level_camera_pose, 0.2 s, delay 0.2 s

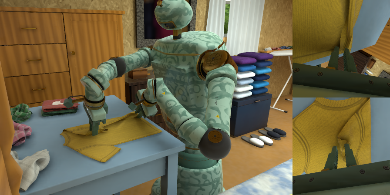R -200 355 740, -17 94 30, -48 -35 81, 18. L -37 357 905, -35 71 61, -36 -70 61, 14. Base. Camera 1204, 0 30 95, 100 1 0
R450589435483594530452465581018 L491589476465571561464430561014 B500500500

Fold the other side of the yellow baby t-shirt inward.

R454588428491598515450482585021 L493587472469578554461438568018
